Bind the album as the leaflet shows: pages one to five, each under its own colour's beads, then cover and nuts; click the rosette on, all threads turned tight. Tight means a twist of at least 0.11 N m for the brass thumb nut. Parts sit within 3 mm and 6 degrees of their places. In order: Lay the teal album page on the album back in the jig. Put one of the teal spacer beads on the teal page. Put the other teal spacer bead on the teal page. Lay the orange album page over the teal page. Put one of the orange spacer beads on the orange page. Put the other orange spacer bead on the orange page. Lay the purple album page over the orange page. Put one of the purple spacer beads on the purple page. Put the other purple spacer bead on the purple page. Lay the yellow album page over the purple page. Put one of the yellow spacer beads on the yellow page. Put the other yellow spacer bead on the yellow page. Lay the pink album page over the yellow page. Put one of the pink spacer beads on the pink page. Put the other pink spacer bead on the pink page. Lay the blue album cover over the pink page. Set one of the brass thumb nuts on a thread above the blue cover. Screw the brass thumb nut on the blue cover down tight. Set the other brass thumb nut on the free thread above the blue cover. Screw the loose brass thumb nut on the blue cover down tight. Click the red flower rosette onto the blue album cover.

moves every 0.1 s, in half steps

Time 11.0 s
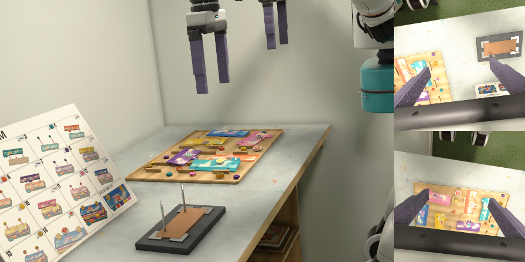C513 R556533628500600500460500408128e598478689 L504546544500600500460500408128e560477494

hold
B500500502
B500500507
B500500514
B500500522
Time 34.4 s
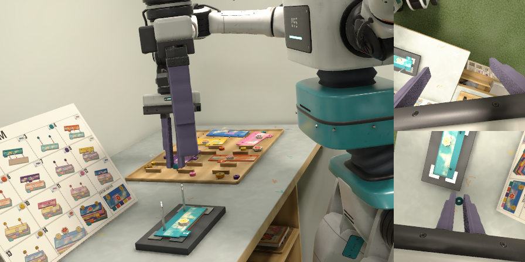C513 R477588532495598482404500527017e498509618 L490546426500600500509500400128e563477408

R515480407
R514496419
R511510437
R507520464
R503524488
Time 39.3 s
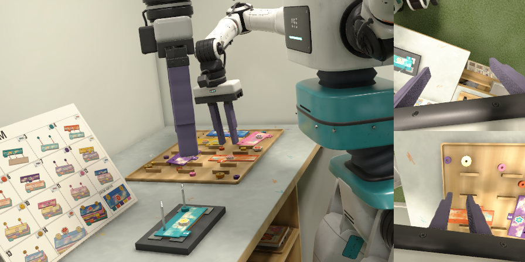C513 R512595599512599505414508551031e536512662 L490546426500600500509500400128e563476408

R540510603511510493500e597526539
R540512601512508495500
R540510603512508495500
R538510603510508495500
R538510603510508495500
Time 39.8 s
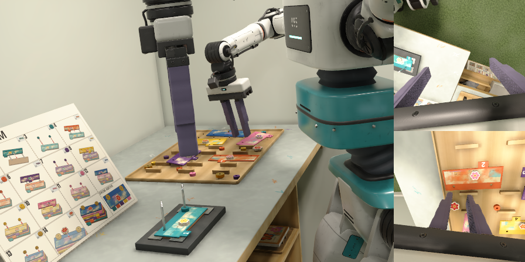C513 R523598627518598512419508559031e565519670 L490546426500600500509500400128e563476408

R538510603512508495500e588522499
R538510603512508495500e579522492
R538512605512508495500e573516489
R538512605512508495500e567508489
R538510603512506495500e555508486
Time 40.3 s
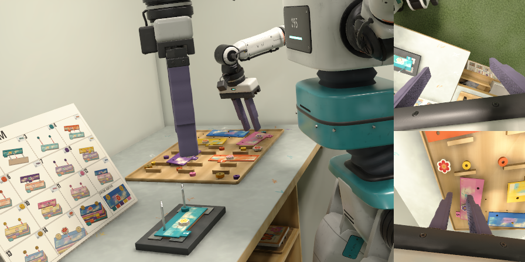C513 R534601655524595519425506566031e588524668 L490546426500600500509500400128e564477408

R538508603512506495500e545500487
R538510603512508495500e539498489
R537510597512508497500e533500488
R531508589512506499500e521496492
R525506570510504499500e512496495
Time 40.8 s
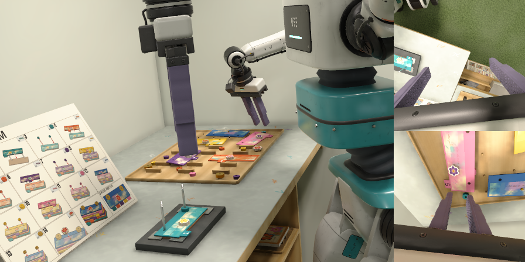C513 R545604682529592527430502571031e598524665 L490546426500600500509500400128e563476408

R516504549506502498500e508500497
R508502525504502498500
hold
hold
R498500500
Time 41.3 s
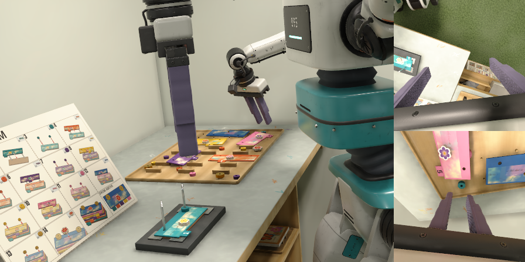C513 R547604689531590529431500572031e599524665 L490546426500600500509500400128e563476408

R498504502
R500520502
R500538502
R500540502
R500530500
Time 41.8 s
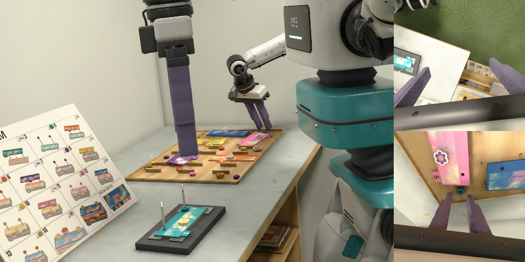C513 R547611690531590530431500572031e597523666 L490546426500600500509500400128e563476408

R500516500e500506500
R500506500
hold
hold
R500500500500500502482
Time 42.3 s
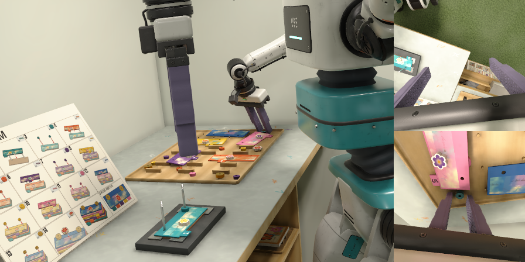C513 R547613690531591529431500572031e596524666 L490546426500600500509500400128e563477408

hold
hold
hold
hold
hold
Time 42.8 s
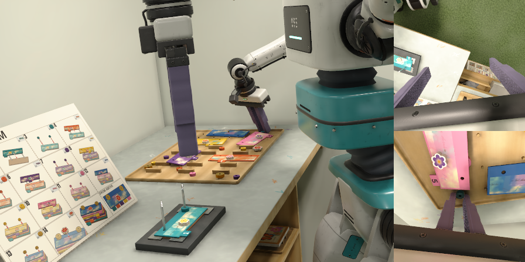C513 R547613690530591529431500572016e597524665 L490546426500600500509500400128e563477408

R500496498
R497474492500502500500
R492454479500508502500
R480456448498516504500e494506502
R470468420498520506500
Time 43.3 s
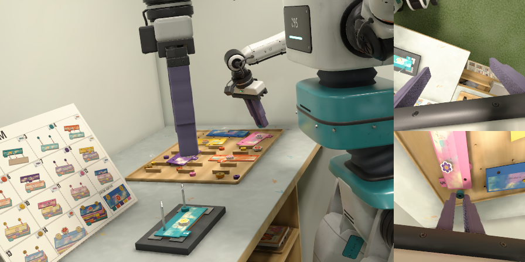C513 R544605681530592526437498578016e597524665 L490546426500600500509500400128e563477408

R463478405498522506500e463492513
R461486401498524506500e451488516
R462490399498524506500
R462490399496524506500
R462490399496526506500
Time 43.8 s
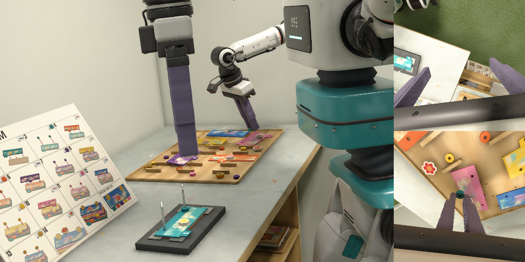C513 R533600654530594518456496590016e584522669 L490546426500600500509500400128e563476408

R462490399496526504500
R462490399496526504500
R461490401496526504500
R461490401498524504500
R462490399498524504500
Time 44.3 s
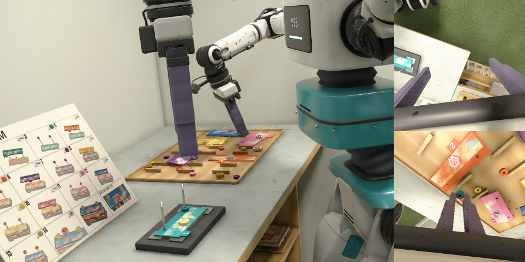C513 R523598626530595510478497597016e560518670 L490546426500600500509500400128e563476408

R460490399496526504500
R460488399496526504500e412476473
R459488401496526504500e410472465
R459490401496526504500
R461490401496526502500
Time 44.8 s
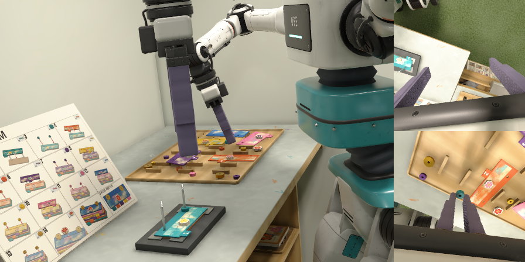C513 R512595598529596500502499600016e534512661 L490546426500600500509500400128e563476408

R462490399496526500500
R460490399496526500500e426484444
R459488401496524502500
R461488401496524502500
R462490399496526500500
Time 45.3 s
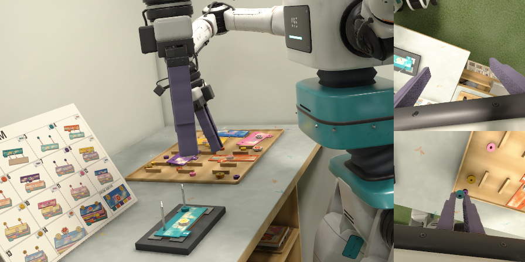C513 R502592571528596491525501597016e514509645 L490546426500600500509500400128e563476408

R462490399496526498500
R461488401496524498500
R461488401496524500500
R461490401496524498500e462492425
R461490401496526498500e466496423
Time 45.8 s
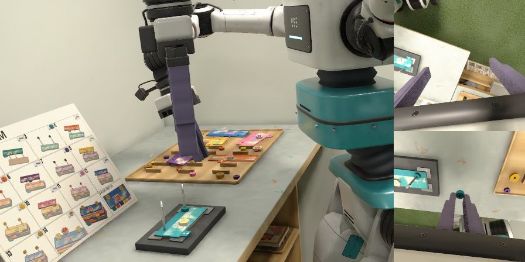C513 R491589543528594483547502588016e500508625 L490546426500600500509500400128e563476408

R459490401496526498500e472502426
R461490401496524498500
R461488401496524496500
R462488399496524496500
R461490401496524496500
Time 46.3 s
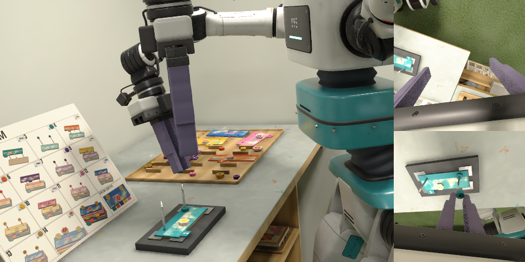C513 R480585515527593474567502575016e494510602 L490546426500600500509500400128e563477408

R461492401496524496500
R461496403496524496500
R466508415496522496500
R473518434496518498500
R485526463498510500500
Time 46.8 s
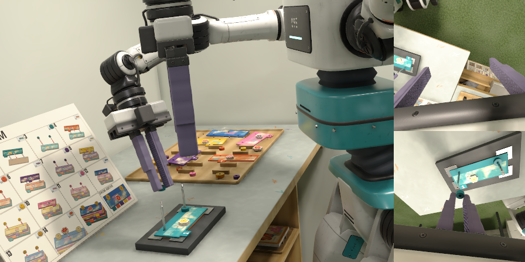C513 R472587492526591466580500560016e494515579 L490546426500600500509500400128e563477408

R493528489498504500500
R498518500
R498506502
hold
hold
R500506500
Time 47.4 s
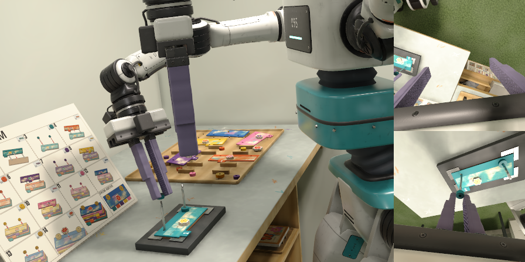C513 R471590492526590465580500560016e494517578 L490546426500600500509500400128e563477408

R500510500
R500514500
R500516500
R500528500
R500540500
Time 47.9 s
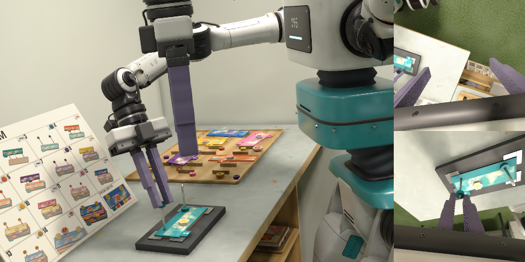C513 R471596492526590466580500560016e495520577 L490546426500600500509500400128e563477408

R500550500
R500554500
R500548500
R500534500
R498518500
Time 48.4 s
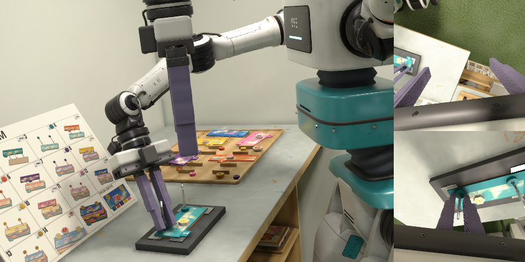C513 R471608492526590465580500560016e496527575 L490546426500600500509500400128e563477408

hold
hold
R500500500500502500518
hold
hold
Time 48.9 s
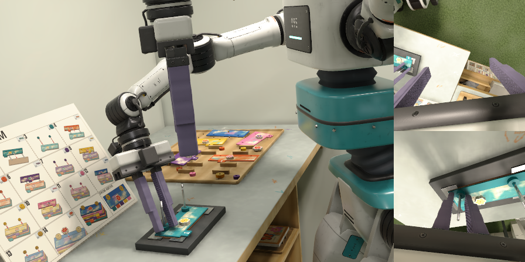C513 R471608492525590465581500559034e496528575 L490546426500600500509500400128e563477408

hold
R502496500
R500472500
R500442502
R500416502
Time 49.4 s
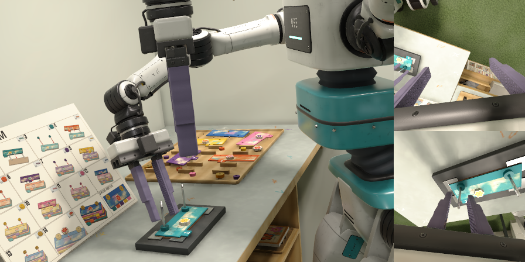C513 R471600492525590465581500559034e495524576 L490546426500600500509500400128e563477408

R503408508502500500500
R513434543506502502500
R524470582510504503500
R530496603510504503500
R532508605510504503500
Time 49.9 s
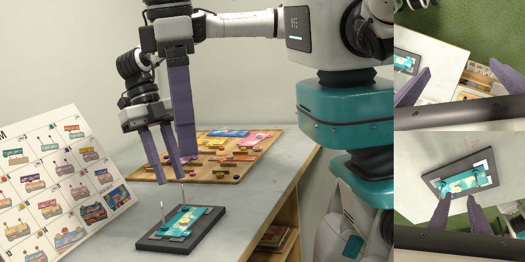C513 R477588510521593471582499557034e493511594 L490546426500600500509500400128e563477408

R534514603510504503500
R532516603510504503500
R532518605510504503500
R532516605510504503500e526478578
R532516603510504503500
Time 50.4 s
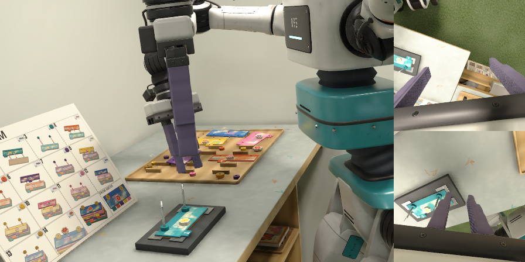C513 R486592538516596478585498553034e498505619 L490546426500600500509500400128e563477408

R532516603512504503500
R532516603512504503500
R532514603510504503500
R532514603510504503500
R530516603512504505500
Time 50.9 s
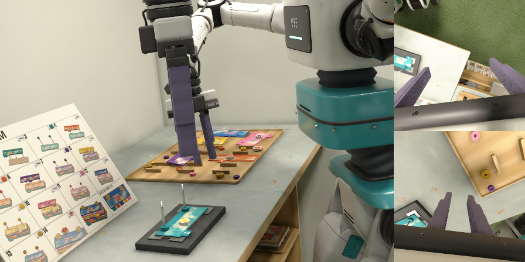C513 R494596567511598486587497549034e511503640 L490546426500600500509500400128e563477408

R530516603512504505500
R532516603510506505500
R532516605510506505500e583530572
R532514603510504505500e591542567
R532516603512504503500e594540557
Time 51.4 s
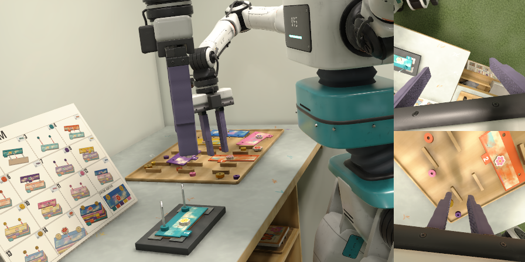C513 R503601595505600494590498544034e533509660 L490546426500600500509500400128e563476408

R530516603512504505500e603542550
R529514596510504505500
R527512588510504505500
R521510570508504503500
R516508549506504500500
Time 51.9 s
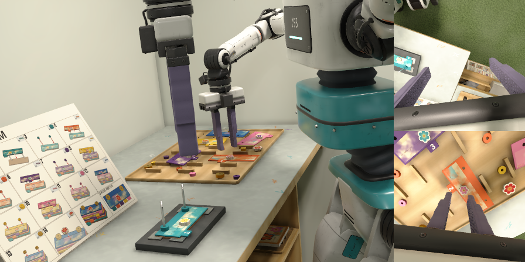C513 R510604618501600501592498540034e559518670 L490546426500600500509500400128e563477408

R508504527
hold
hold
hold
R500520500
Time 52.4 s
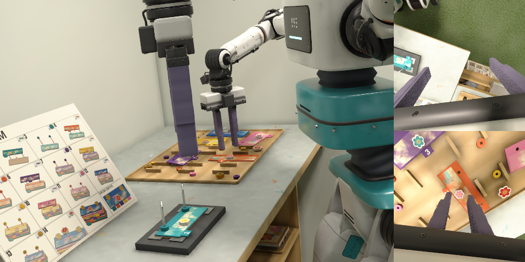C513 R511605620501600502592498540034e563519670 L490546426500600500509500400128e563477408

R500540500
R500542500
R500532500
R500516500
hold
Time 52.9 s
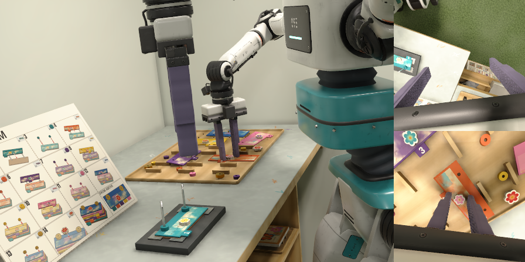C513 R511613621502600502592498540034e559519669 L490546426500600500509500400128e563477408

R500500500
hold
R500500500500500500482
hold
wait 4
R500496498500498500500
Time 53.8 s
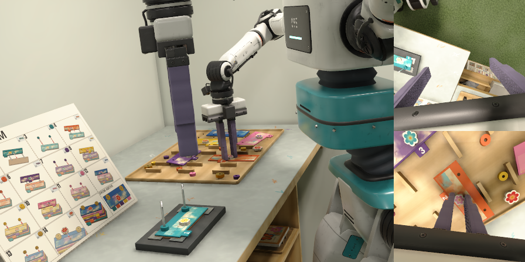C513 R511613621502600502592498540021e559519669 L490546426500600500509500400128e563477408

R499474492500494500500
R494454479500488500500
R488454449500478500500
R480462420500470498500
R475472406500466498500
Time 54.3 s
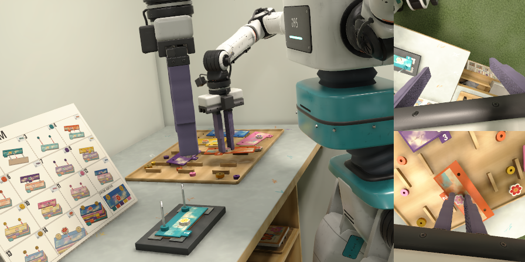C513 R508603610501600503584497554021e549516667 L490546426500600500509500400128e563477408

R476478400498464500500
R476482398496464500500
R476482400496464500500
R474482400498464500500
R474482400498464500500
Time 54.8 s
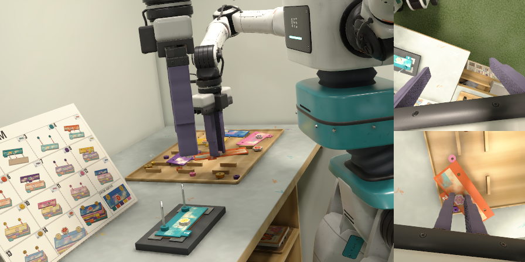C513 R501598582501600502561497579021e519511651 L490546426500600500509500400128e563477408

R476482400498464500500
R476482400498464500500e432486415
R474482400498466500500e441484409
R474482400496466500500e451488408
R476482400496464502500
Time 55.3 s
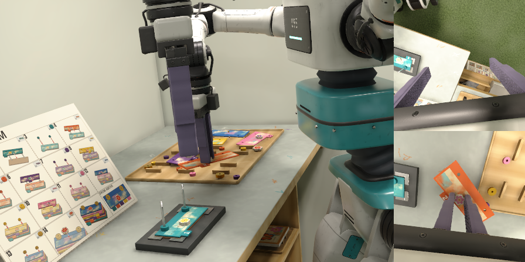C513 R494593554502600502531498595021e501508626 L490546426500600500509500400128e563477408

R476482400498464502500
R474482400498464500500
R474482400498464500500
R474482400498464502500
R476482400498466502500
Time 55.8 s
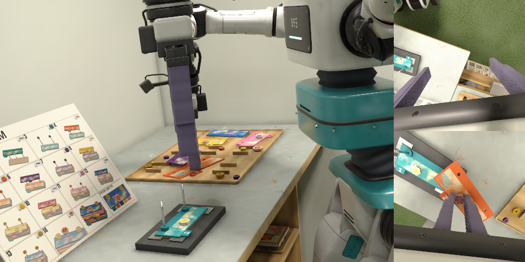C513 R487588526501600501496499600021e494508599 L490546426500600500509500400128e563477408

R476484400498466502500
R475490402498466502500
R476502414498468502500
R481514432498474502500
R487522461498484502500
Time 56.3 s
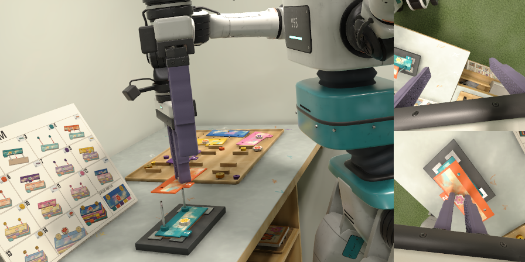C513 R482587502501600501466499594021e495511575 L490546426500600500509500400128e563477408

R493526487498494502500
R498518500498498502500
hold
hold
hold
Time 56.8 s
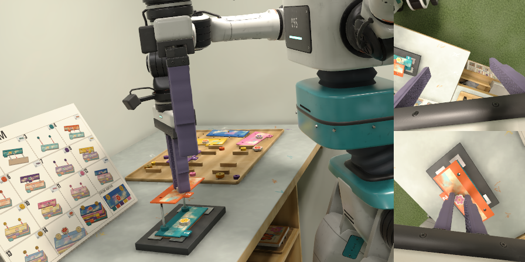C513 R481591500500600500463500593021e495513573 L490546426500600500509500400128e563477408

R500504500502500500500
R498510502504500500500
R498516500504500500500
R500518500
R500520500
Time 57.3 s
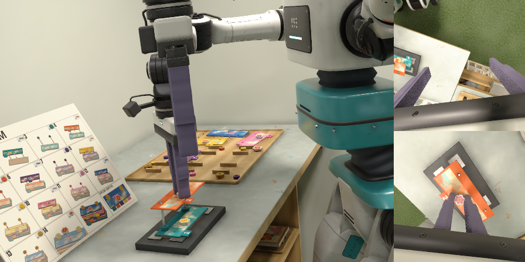C513 R481594500500600502463498593021e496514572 L490546426500600500509500400128e563477408

R500522500
hold
R502506500
hold
hold
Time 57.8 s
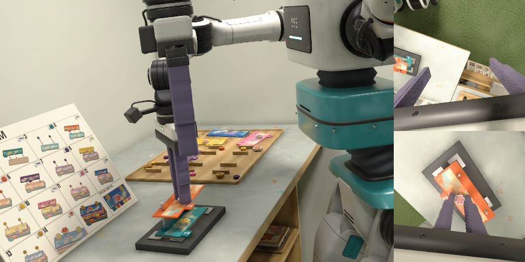C513 R481597500500600502463498593021e496516571 L490546426500600500509500400128e563477408

R500512500
R500526500
R500534500
R500534500
R500530500
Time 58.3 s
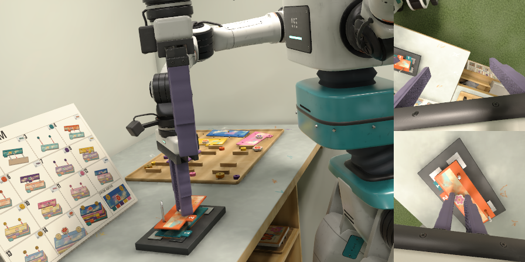C513 R481604501500600502463498593021e496520571 L490546426500600500509500400128e563477408

R500522500
R500512500
hold
R498502500
hold
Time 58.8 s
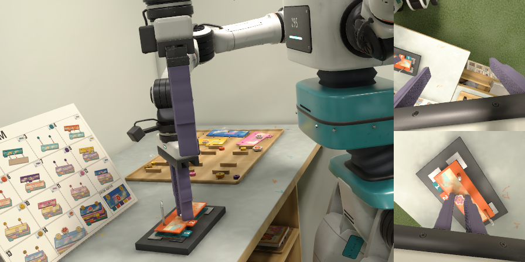C513 R481606500500600502463498593021e496521570 L490546426500600500509500400128e563477408

R498502500500500500510
hold
hold
hold
R500496500
